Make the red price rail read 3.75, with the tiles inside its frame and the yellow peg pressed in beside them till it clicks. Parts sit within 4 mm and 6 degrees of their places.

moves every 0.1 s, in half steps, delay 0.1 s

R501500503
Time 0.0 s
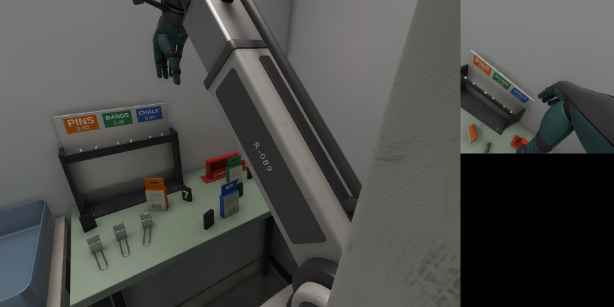C526 R459517397500600500447500585093t515490622i521603619m504605623r487605619l472601598e488486363

B495500500
B482500500
B466500500
B453500500
B447500500
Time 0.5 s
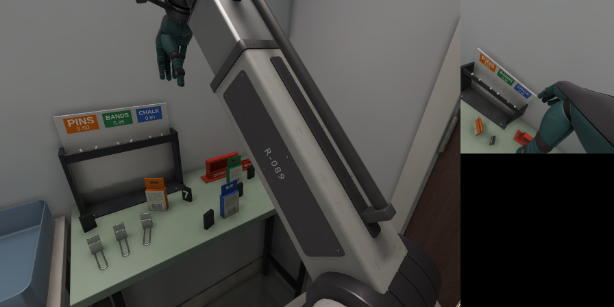C526 R464517389500600500447500585093t515490622i521603619m504605623r487605619l472601598e492486357

B450500500
B462500500
B477500500
hold
hold
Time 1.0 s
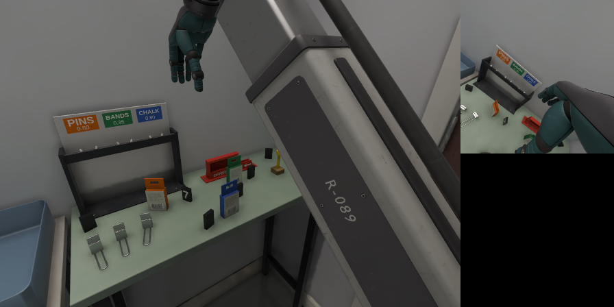C526 R474517372500600500447500585093t515490622i521603619m504605623r487605619l472601598e503486339

hold
hold
hold
hold
hold
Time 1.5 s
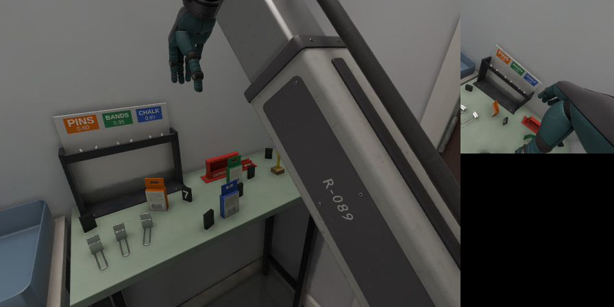C526 R474517372500600500447500585093t515490622i521603619m504605623r487605619l472601598e503486338

hold
R501502503
Re501500498
Re501498498
Re501498498
Re501498498
Re501498498
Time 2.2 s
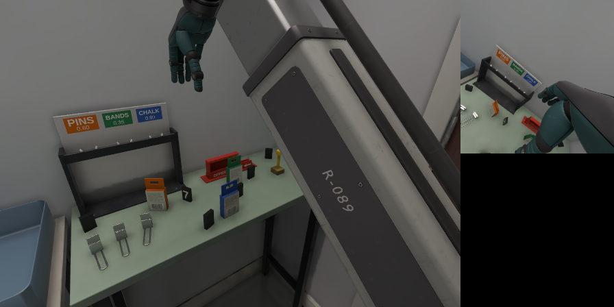C526 R474517372500600500447500585093t515490622i521603619m504605623r487605619l472601598e503485338

Re501496498
Re502496496
Re502498496
Re501498498
Re503496499
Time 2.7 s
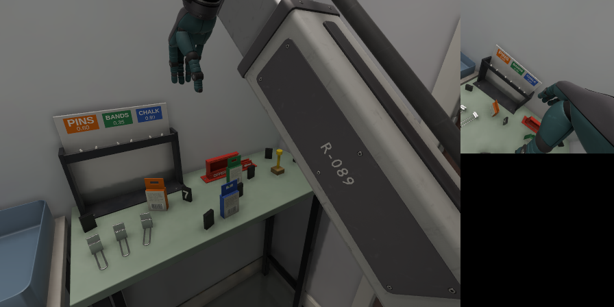C526 R474517372500600500447500585093t515490622i521603619m504605623r487605619l472601598e504485338

Re502494496
Re501496498
Re502496496
Re502494496
Re502496496
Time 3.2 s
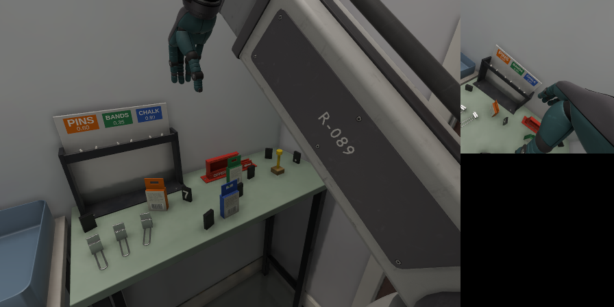C526 R474517372500600500447500585093t515490622i521603619m504605623r487605619l472601598e504484337

Re502494496
R501498503
Re501496498
Re502498501
hold
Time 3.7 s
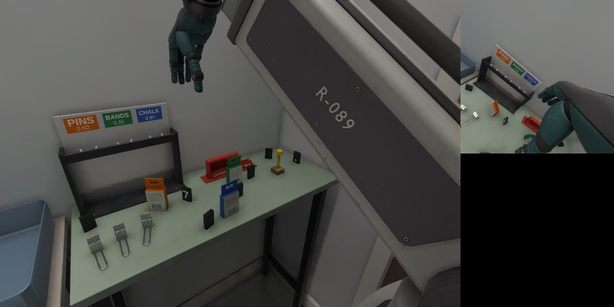C526 R474517372500600500447500585093t515490622i521603619m504605623r487605619l472601598e505483336

hold
hold
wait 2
Rr500499500
Ri501500500m501500500r500482503l500494503
Ri502500500m502500500r501452496l501474507
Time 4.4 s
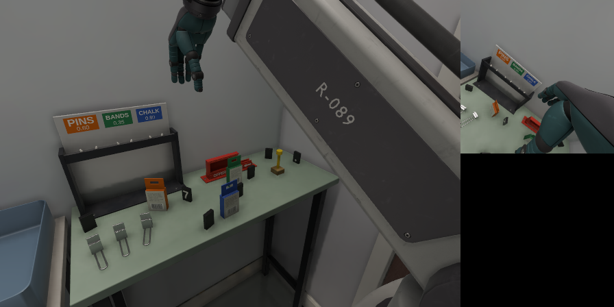C526 R474517372500600500447500585093t515490622i521603619m504605623r487604620l472601599e505483336

Ri502500500r502438475l507445495
Rr503449462l509442475
Rr503474464l507461467
Rr501492484l503486478
Rr501498495l503496490
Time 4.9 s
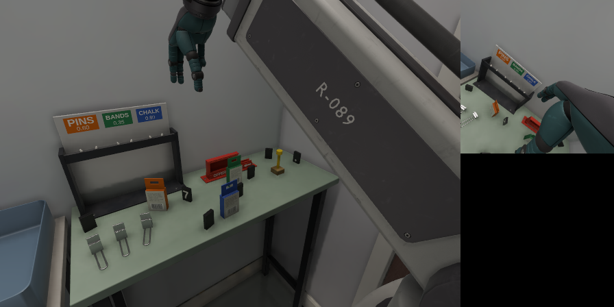C526 R474517372500600500447500585093t515490622i523603619m506605623r491533584l480534578e505483336

R501502503t500502500i500499501m500498500r500499495l502499496
R504506509501496498500t500505500i500496502m500495500
R508514515501492498500t500508500i500493502m500492500
R514522521500486496500t500510500i500491503m500490500
R518528526501482494500t500511500i500490502m500489500
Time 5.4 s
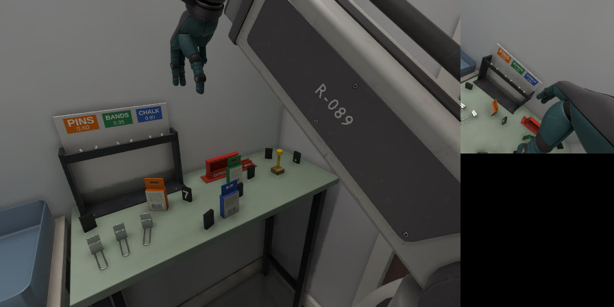C526 R475519374501600501444500583086t515497622i523598621m506599623r491532579l482533571e506484337

R521532532502478492500t500511500i500492502m501489500
R522536535502476492500t500511500i500491501m501489500
R523540537502474492500t500509500i500491501m500489500
R524540540504474493500t500506500i500489500m500489500
R526540541504472493500t500505500i500490500m500489500
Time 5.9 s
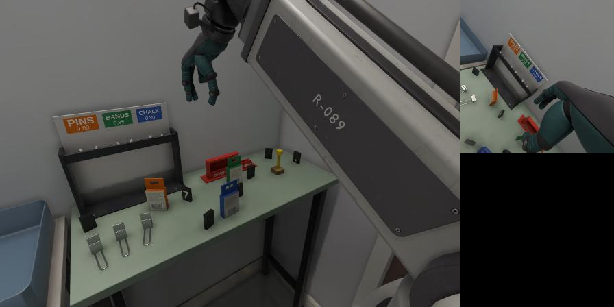C526 R481528382507600503428503569054t515513622i523583623m506581623r491532579l482533571e511490346

R526540541505472491500t500505500i500493500m500489500
R523540542505472491500t500506500i500495500m500495500
R525540543505472491500t500507500i500494500m500496500
R525540543504474493500t500507500i500494500
R525540543504474493500t500502499i500494499m500496499l501500500
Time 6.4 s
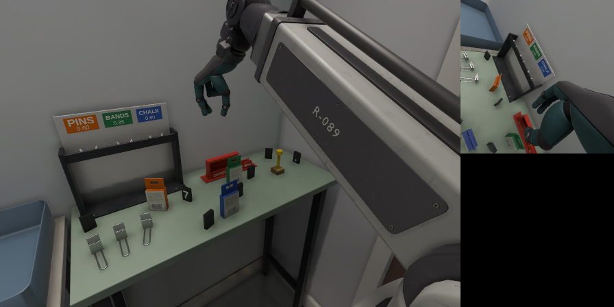C526 R488538393513599510413507549034t515521622i523571623m506569623r491532579l482533571e516498357

R525540543506472492500t501518494i499487497m499489496r500499496l501499497
R525538543506472492500t500502500i500499500m500501500r500500499l501500500
R525540543506472492500t500505499i500499500m500499500r500500499
R525540543506474492500t501513496i500495499m500495498r500499497l501500498
R524538540507474495500t499497501i501503500m500503501r500500501l500500501
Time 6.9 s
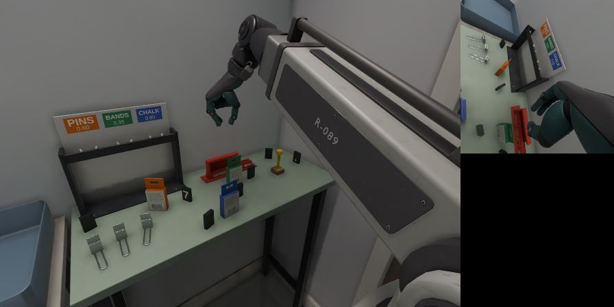C526 R494549404516597519404511526018t516531620i523564622m506565622r491532578l482532570e521505368

R521534536506476497500r500500501
R517528532505480496500
R514524528505484496500
R512518520504488497500
R509512514503492499500
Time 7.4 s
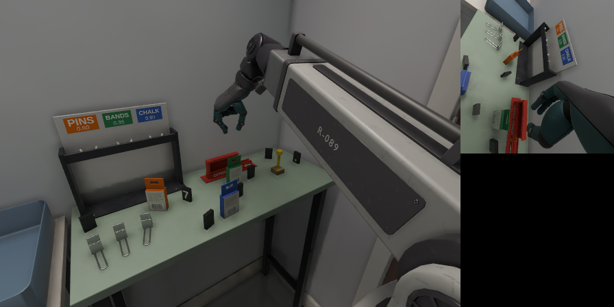C526 R499557412515595526401513508025t514527622i524567622m506568623r491531579l482532570e526511377

hold
R500502504
hold
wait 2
R502504505501506498500
R506510510502512496500
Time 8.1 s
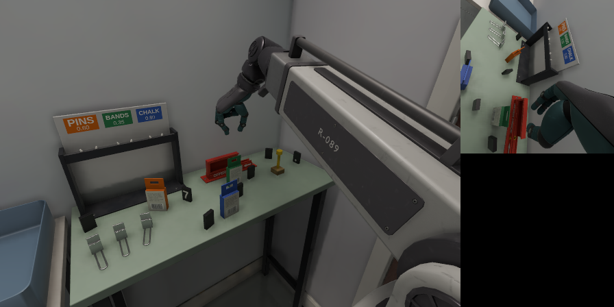C526 R499558414515595528401514506025t514527622i524568622m506568623r491531579l482532570e527513379

R510518519501522494500
R514524525501528494500
R517528532502534492500
R519528533503536490500
R519528533503538490500
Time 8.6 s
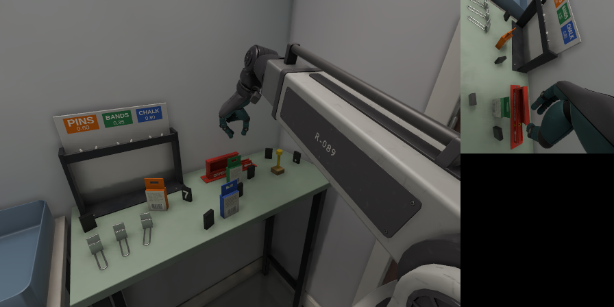C526 R503563419526593524406519529025t514527622i524568622m506568623r491531579l482532570e525516380

R518530535501538489500
R516530534500538491500
R518530535500538491500
R518530535500538491500
R518530535500538491500
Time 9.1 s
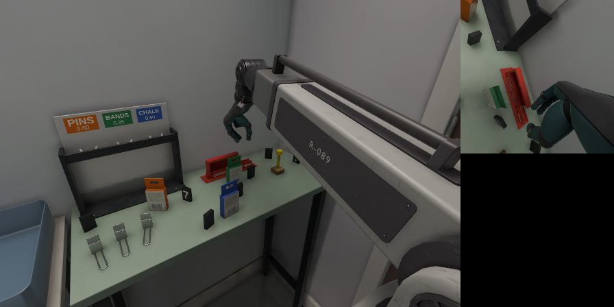C526 R509571428541591512424526559025t514527622i524568622m506568623r491531579l482532570e520522384

R518530535498538490500
R520528535498538490500
R519530537498538492500
R518530535498538492500
R517528532498534492500
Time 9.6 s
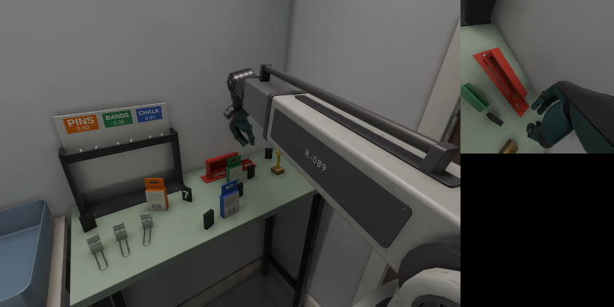C526 R514579436549587495451532581025t514527622i524568622m506568623r491531579l482532570e515527394

R514524528497528494500
R510516519498520495500
R505508512499512497500
R502504505498506499500
hold
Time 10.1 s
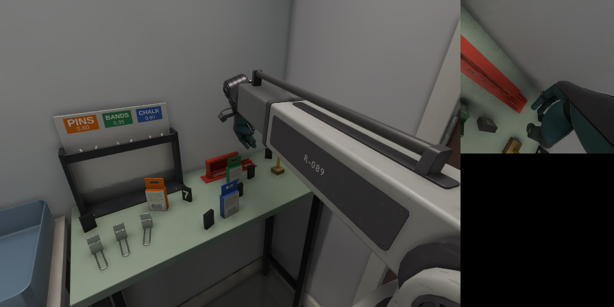C526 R517583441550585483469536588025t514527622i524568622m506568623r491531579l482532570e512532402

hold
hold
hold
R502488501500498500500
R502474501500494500500
R504472502499482502500
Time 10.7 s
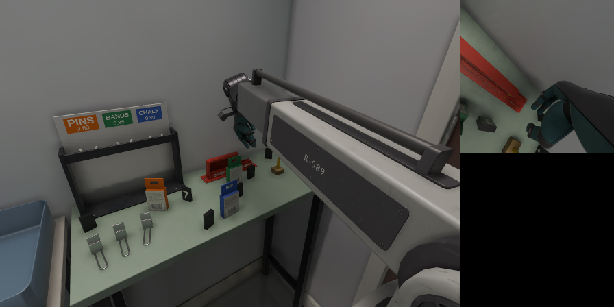C526 R517581441551585483469536588025t514527622i524568622m506568623r491531579l482532570e512531403

R504480505498472504500
R508490506496464503500
R510494507496462503500
R511498508496460503500
R513500509495460504500
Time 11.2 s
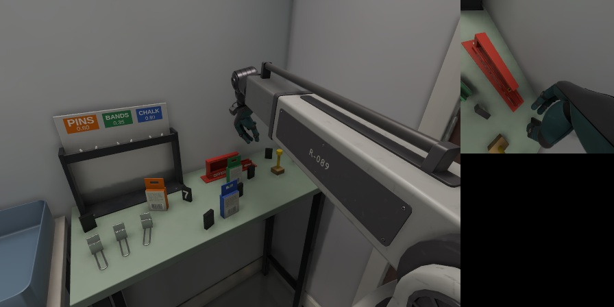C526 R518578442552586496445537575025t514527622i524568622m506568623r491531579l482532570e517527403

R515502510495460504500
R515502510496460503500
R515502510495460502500
R513502509495460502500
R515504510495460502500
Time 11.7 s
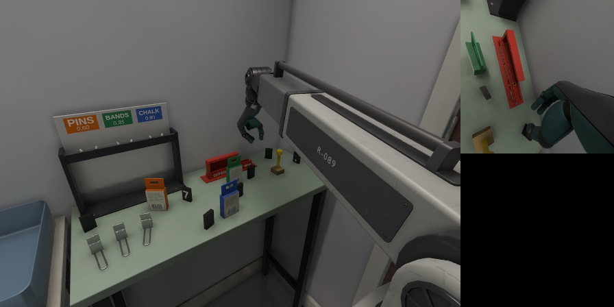C526 R522578445548587510421538548025t514527622i524568622m506568623r491531579l482532570e526526405

R515504510495460502500
R514504512495460502500
R514504512495462502500
R514504512494460499500
R515504510494460499500
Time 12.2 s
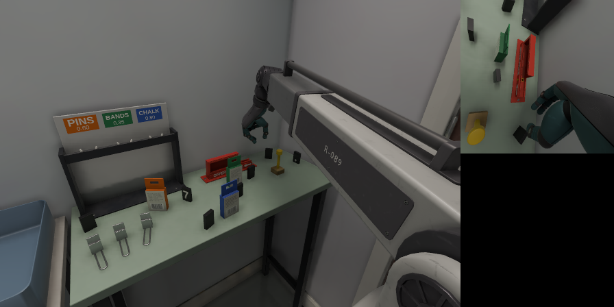C526 R525579448541588523409538516025t514527622i524568622m506568623r491531579l482532570e534527411

R514504512494460499500
R516504513494462499500
R516504513494462499500
R514504512495460497500
R512504511495460497500
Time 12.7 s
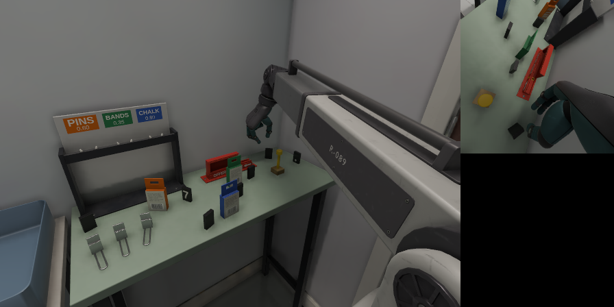C526 R529580451532589532410539481025t514527622i524568622m506568623r491531579l482532570e540527419

R514504512495460497500
R516504513495462497500
R516504513495462497500
R514504512495462497500
R514504512496460495500
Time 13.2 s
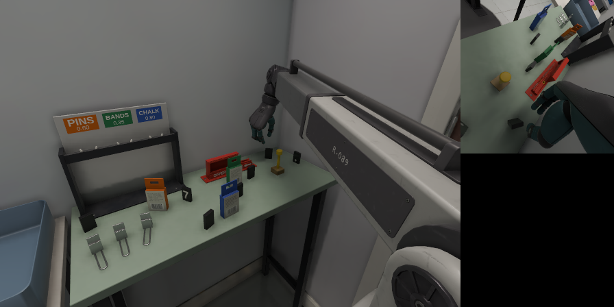C526 R532581455521590538424540449025t514527622i524568622m506568623r491531579l482532570e543527427

R514504512496460495500
R514504512497460496500
R514506512498460495500
R514506512497462494500
R511508513497462494500
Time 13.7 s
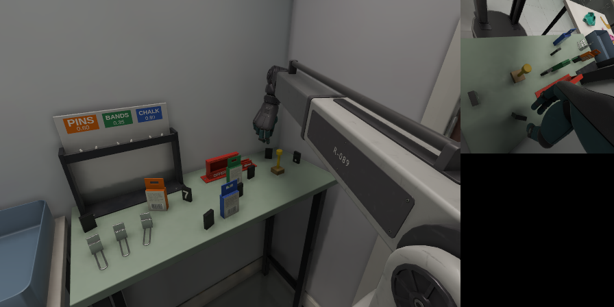C526 R536582458510590542449541424025t514527622i524568622m506568623r491531579l482532570e544528434

R512512511498462495500
R510516507498464495500
R506520506497468496500
R503520504499480497500
R499520502
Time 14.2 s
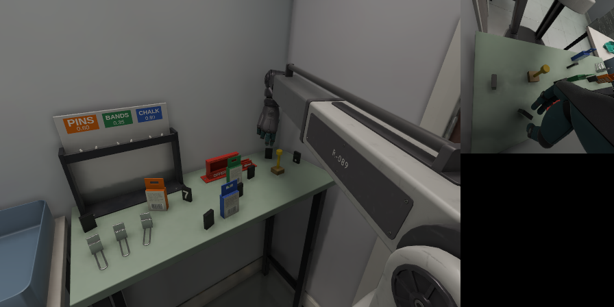C526 R538586460500591542477541412025t514527622i524568622m506568623r491531579l482532570e543531439

R500512500501498498500
hold
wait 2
R499502502
hold
hold
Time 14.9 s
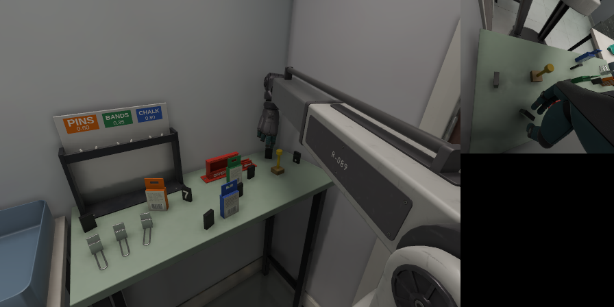C526 R538588460500591542479541411025t514527622i524568622m506568623r491531579l482532570e543533439

hold
R498510499497500501500t501504500m500496500
R497522501t501505500i500498500m500495500
R499532502m500495500
R499534502t500504500m500495500
R500526500t500503500i500498500m500495500
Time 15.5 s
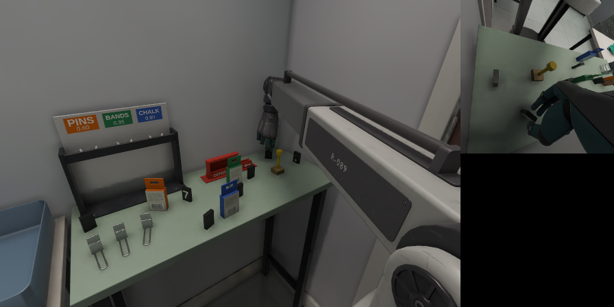C526 R538592460500591541479540411018t515531622i524566622m506563623r491531579l482532570e543537440

R500518500t500503500m500495500
R500510500t500503500i500498500m500495500
Rt500499500i500498500m501500500
Ri500498500m500501500
Ri500498500
